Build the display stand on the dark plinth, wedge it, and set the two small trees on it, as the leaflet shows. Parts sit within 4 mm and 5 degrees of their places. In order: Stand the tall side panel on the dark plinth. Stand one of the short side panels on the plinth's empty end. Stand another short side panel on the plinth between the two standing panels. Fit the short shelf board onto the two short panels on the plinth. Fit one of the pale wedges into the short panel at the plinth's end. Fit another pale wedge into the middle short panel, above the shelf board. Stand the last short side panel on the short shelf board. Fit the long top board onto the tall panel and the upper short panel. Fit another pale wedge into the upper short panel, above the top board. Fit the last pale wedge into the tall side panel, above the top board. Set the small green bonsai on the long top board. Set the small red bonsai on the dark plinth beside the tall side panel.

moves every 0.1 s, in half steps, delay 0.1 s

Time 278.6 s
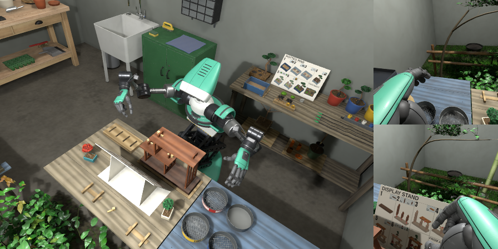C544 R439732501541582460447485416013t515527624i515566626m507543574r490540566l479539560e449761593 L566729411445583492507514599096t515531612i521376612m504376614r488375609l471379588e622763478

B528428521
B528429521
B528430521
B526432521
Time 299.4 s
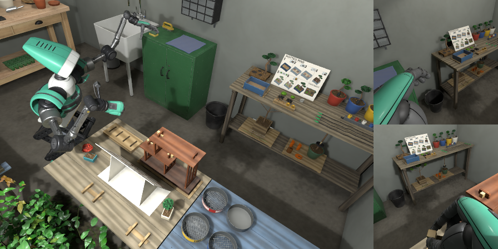C544 R427729509497576564600500505001t515533624i516556626m507544565r490541559l480538554e357761464 L452709703541583463420514442096t515531612i521376612m504376614r488375609l471379588e370745691

B505524467
B506528462
B507531457
B507534452
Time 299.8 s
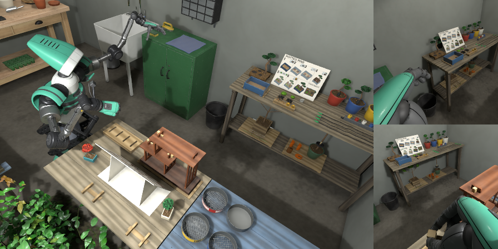C544 R423729507503576564600500496001t515533624i516556626m507544565r490541559l480538554e349761469 L466709698538583459415514450096t515531612i521376612m504376614r488375609l471379588e382745695

B508538447
B509542442
B510545438
B511547434
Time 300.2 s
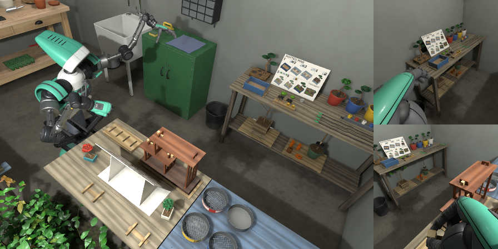C544 R415729505513576563598500480001t515533624i516556626m507544565r490541559l480538554e337761479 L487709688531583454408514464096t515531612i521376612m504376614r488375609l471379588e403745697

B512550430
B512552427
B513555424
B514557421
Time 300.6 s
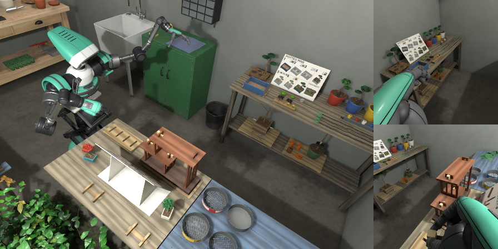C544 R405729505525576559592500461001t515533624i516556626m507544565r490541559l480538554e323761494 L512709669521583449403514483096t515531612i521376612m504376614r488375609l471379588e430745695

B514559417
B515560415
B515562413
B516563411
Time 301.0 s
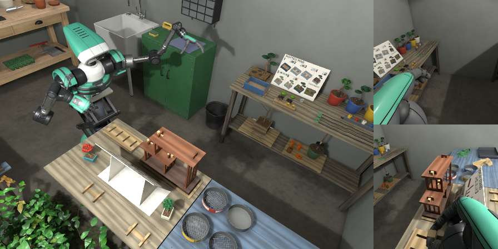C544 R393729507538577552580500441001t515533624i516556626m507544565r490541559l480538554e311761515 L535709642508583445401514506096t515531612i521376612m504376614r488375609l471379588e461745686

B516564410
B517565409
B517566408
B517566407
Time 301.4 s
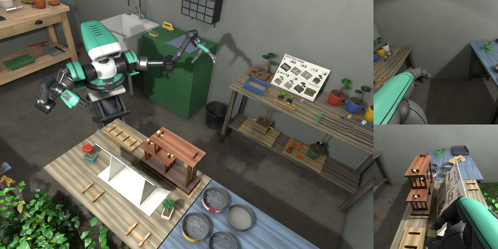C544 R381729513550576540563500422001t515533624i516556626m507544565r490541559l480538554e304761541 L553709607494583445406514531096t515531612i521376612m504376614r488375609l471379588e492745668

B517566407
B516565408
B516565408
B516565409
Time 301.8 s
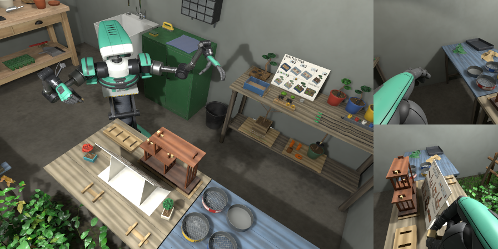C544 R370729521559577526540500408001t515533624i516556626m507544565r490541559l480538554e303761568 L561709567480583448417514554096t515531612i521376612m504376614r488375609l471379588e519745642

B516564410
B516563413
B515561414
B515560416
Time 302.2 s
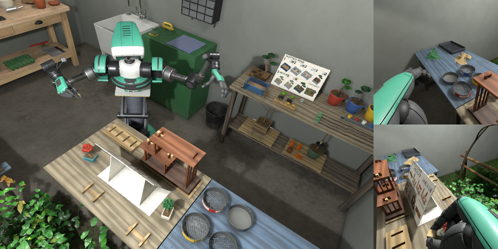C544 R363729532564577510516500401001t515533624i516556626m507544565r490541559l480538554e310761594 L559709528467583455433514573096t515531612i521376612m504376614r488375609l471379588e537745611

B514558418
B514556422
B513554425
B512551429
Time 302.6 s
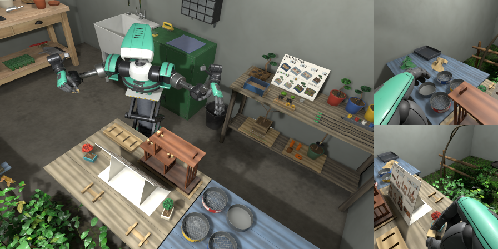C544 R359729541564577497496500400001t515533624i516556626m507544565r490541559l480538554e321761616 L550709498459583462450514585096t515531612i521376612m504376614r488375609l471379588e546745580

B511549432
B510546436
B510543440
B509540444
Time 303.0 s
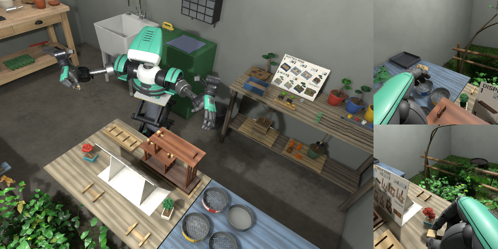C544 R357729552562577483474500403001t515533624i516556626m507544565r490541559l480538554e334761632 L534709468452583472469514594096t515531612i521376612m504376614r488375609l471379588e548745552

B508536449
B507533453
B506529459
B505526464
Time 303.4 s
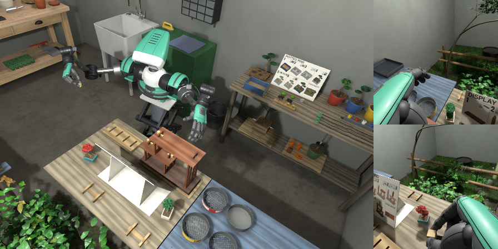C544 R356729559559577475461500408001t515533624i516556626m507544565r490541559l480538554e346761642 L520710451448583479483514598096t515531612i521376612m504376614r488375609l471379588e546745532

B504522469
B503519474
B503515480
B502511486
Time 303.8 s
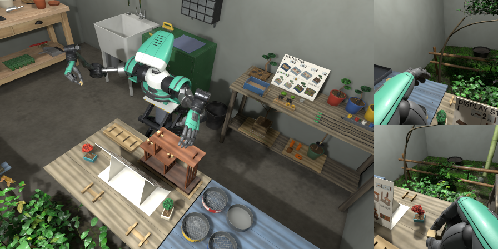C544 R357729563557577470453500412001t515533624i516556626m507544565r490541559l480538554e354761647 L511710442447583484491514599096t515531612i521376612m504376614r488375609l471379588e543745519

B501506491
B500503496
B499504498
B498509498
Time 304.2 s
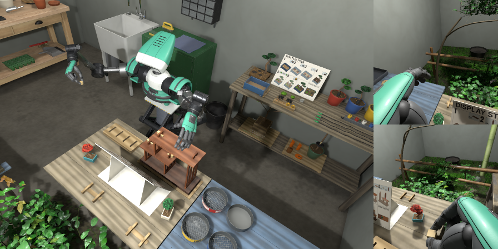C544 R357729565556577469451500413001t515533624i516556626m507544565r490541559l480538554e357761649 L508709440446583485493514599096t515531612i521376612m504376614r488375609l471379588e542745515

B496515495
B495522493
B493528490
B492534489
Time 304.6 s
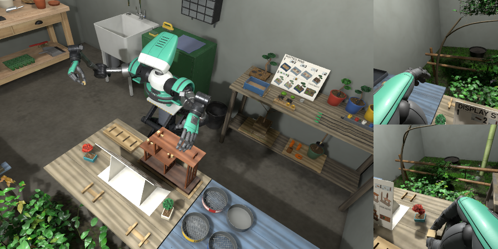C544 R362729564556576468450500413001t515533624i516556626m507544565r490541559l480538554e363761648 L511709437446583485495514599096t515531612i521376612m504376614r488375609l471379588e545745512

B490538487
B489543485
B488547484
B488551483
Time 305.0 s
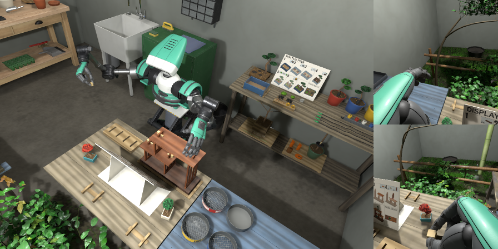C544 R375729563555576466447500415001t515533624i516556626m507544565r490541559l480538554e378761646 L519709430446583488499514599096t515531612i521376612m504376614r488375609l471379588e556745504

B488554482
B487556480
B486558480
B486559480
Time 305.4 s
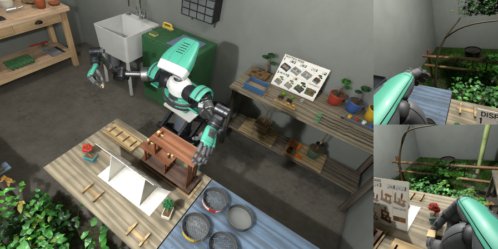C544 R393729559553577463442500418001t515533624i516556626m507544565r490541559l480538554e399761643 L530710419445583491504514599096t515531612i521376612m504376614r488375609l471379588e569745491

B486559480
B486558480
B486556481
B487554482
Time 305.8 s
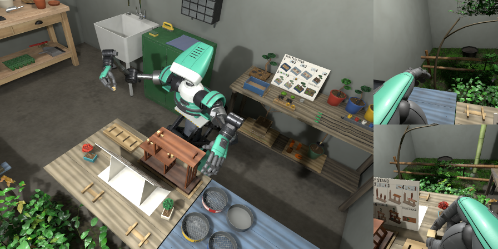C544 R412729554550577460438500422001t515533624i516556626m507544565r490541559l480538554e422761638 L541709407445583494510514599096t515531612i521376612m504376614r488375609l471379588e584745477

B488552483
B488549483
B489545485
B490540486
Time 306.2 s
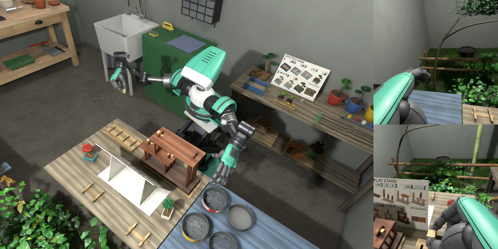C544 R428729549548577457434500425001t515533624i516556626m507544565r490541559l480538554e443761632 L549710395444583496514514598096t515531612i521376612m504376614r488375609l471379588e596745463

B492535488
B493530490
B494524492
B495518494
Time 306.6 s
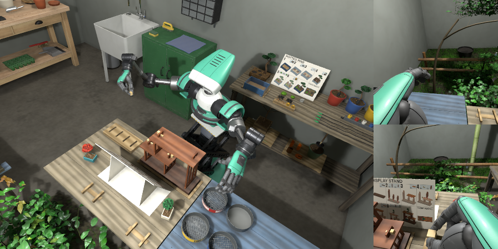C544 R438729545547577456432500427001t515533624i516556626m507544565r490541559l480538554e457761627 L555710388444583498518514597096t515531612i521376612m504376614r488375609l471379588e604745453

B497511496
B499505498
hold
hold
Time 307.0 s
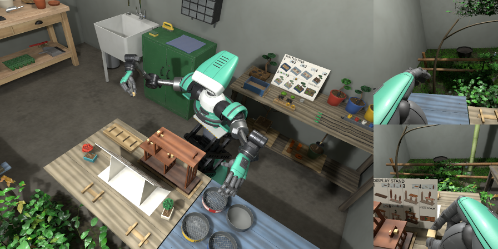C544 R441729544546577455431500428001t515533624i516556626m507544565r490541559l480538554e462761625 L556709385444583499519514597096t515531612i521376612m504376614r488375609l471379588e607745450

hold
hold
hold
hold
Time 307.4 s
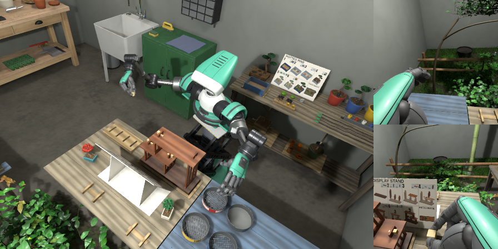C544 R441729545546577455431500428001t515533624i516556626m507544565r490541559l480538554e462761626 L556709386444583499519514597096t515531612i521376612m504376614r488375609l471379588e607745450

hold
R517504480
R535506457
R554508433500502500500
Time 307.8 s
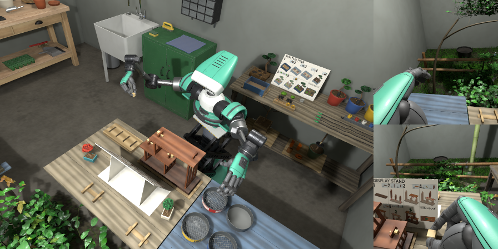C544 R443729542547576456431500428001t515533624i516556626m507544565r490541559l480538554e462761625 L556709386444583499519514597096t515531612i521376612m504376614r488375609l471379588e607745450

R564506422
R572504416497504501500
R572500416
R574496417
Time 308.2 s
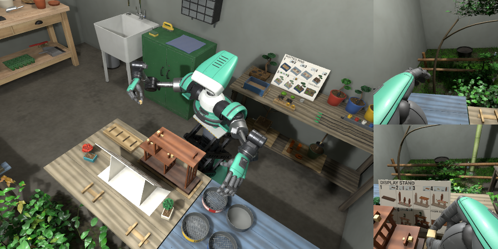C544 R456731526545576454429499429001t515533624i516556626m507544565r490541559l480538554e461763618 L556709386444583499519514597096t515531612i521376612m504376614r488375609l471379588e607745450

R574494417498502499500
R574492417498504499500
R574494417499504502500
R576496418499504502500
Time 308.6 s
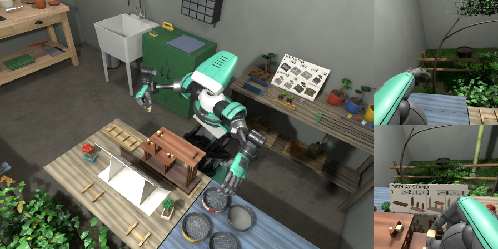C544 R471730509545576453428499430001t515533624i516556626m507544565r490541559l480538554e460761605 L556709386444583499519514597096t515531612i521376612m504376614r488375609l471379588e607745450

R578498418
R578500418497502501500
R576504418497502501500
R575512419498504499500e521484435
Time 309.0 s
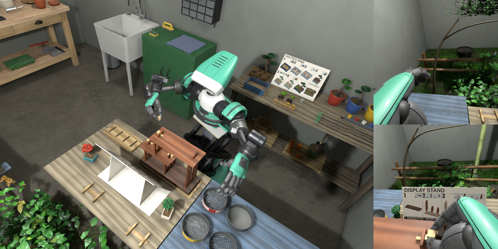C544 R486729492543576452427498431001t515533624i516556626m507544565r490541559l480538554e462757589 L556709386444583499519514597096t515531612i521376612m504376614r488375609l471379588e607745450

R574520421498504499500e525486437
R574526423e526492439
R571534426497502501500
R562540434
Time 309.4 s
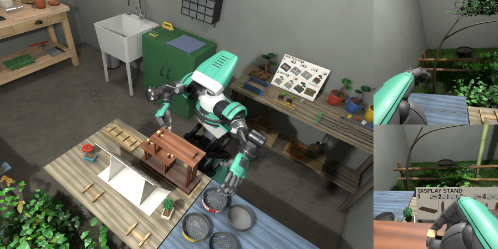C544 R501734476543576451426498433001t515533624i516556626m507544565r490541559l480538554e467754576 L556709386444583499519514597096t515531612i521376612m504376614r488375609l471379588e607745450

R551542447498502499500
R532546468498502499500
R515542486
R503528497
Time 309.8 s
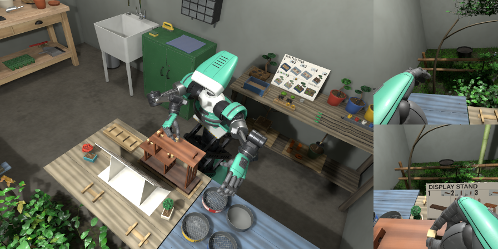C544 R510742467542575450425497433001t515533624i516556626m507544565r490541559l480538554e472756568 L556709385444583499519514597096t515531612i521376612m504376614r488375609l471379588e607745450

hold
hold
hold
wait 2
R499498502
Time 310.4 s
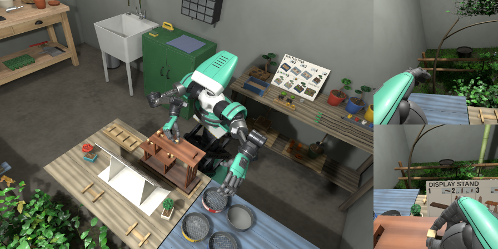C544 R511745466542575449425497434001t515533624i516556626m507544565r490541559l480538554e472759568 L556709386444583499519514597096t515531612i521376612m504376614r488375609l471379588e607745450

R499498502
R499498502
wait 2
R496510499504500499500
R495522496508500496500
R495522496
